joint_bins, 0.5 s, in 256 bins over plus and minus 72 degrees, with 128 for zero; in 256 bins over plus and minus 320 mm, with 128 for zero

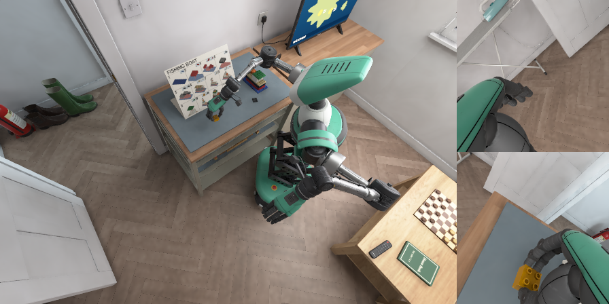R joints 109 32 -87 98 74 -63 34, 582 10 109, 1 1 -100, 80 60 1, 27, tips 15 26 124, 24 67 126, 6 68 125, -10 42 56, -22 42 51. L joints 95 145 -42 131 105 -83 33, 245 500 265, 0 1 -100, -77 -64 0, 96, tips 15 12 123, 21 -106 124, 4 -106 125, -13 -107 122, -28 -104 102. Torso joints 144. Base. Camera 436 716 1054, 4 -46 -88, -99 -16 4

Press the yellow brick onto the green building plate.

131 175 140 162 151 121 106 32 128 128 128 128 128 128 128 128 128 128 128 128 128 128 128 128 128 128 128 128 128 128 255 128 128 128 128 128 128 128 128 128 128 128 128 128 128 128 128 128 128 128
